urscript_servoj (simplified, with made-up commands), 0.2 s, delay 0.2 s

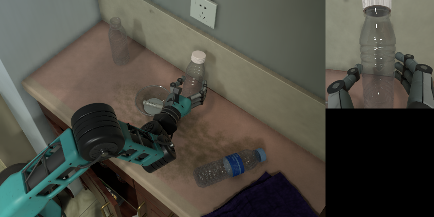R joints 74 44 111 -59 -44 35, 390 -535 1096, 81 -58 -4, -58 -81 6, 56, tips 0 -38 122, 19 33 123, 0 33 123, -19 31 123. Camera -350 -408 2071, 56 -2 -83, -7 -100 -2
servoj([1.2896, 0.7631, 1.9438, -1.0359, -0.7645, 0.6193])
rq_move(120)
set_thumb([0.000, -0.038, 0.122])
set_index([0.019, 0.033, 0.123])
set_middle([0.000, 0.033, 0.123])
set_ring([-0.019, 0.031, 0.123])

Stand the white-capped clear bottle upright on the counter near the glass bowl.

servoj([1.2912, 0.7843, 1.9442, -1.0543, -0.7737, 0.5935])
rq_move(155)
set_thumb([0.000, -0.033, 0.122])
set_index([0.019, 0.031, 0.123])
set_middle([0.000, 0.031, 0.123])
set_ring([-0.019, 0.027, 0.123])
